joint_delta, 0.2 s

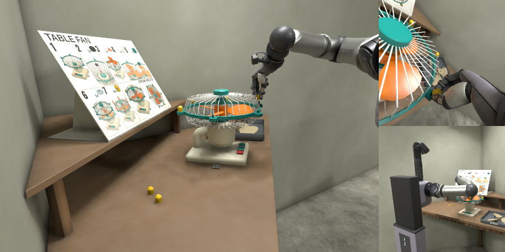R joints 149 87 44 140 -114 -108 104, 365 -304 964, -1 1 -100, 50 -87 -1, 7, tips 12 30 104, 20 49 105, 5 49 105, -9 36 46. Torso joints 714. Base. Camera 349 541 1096, 30 -92 -27, -95 -30 -4

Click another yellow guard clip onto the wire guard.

R489506489505481510506493t502514495i498491497m500494497r500499501 B500500500
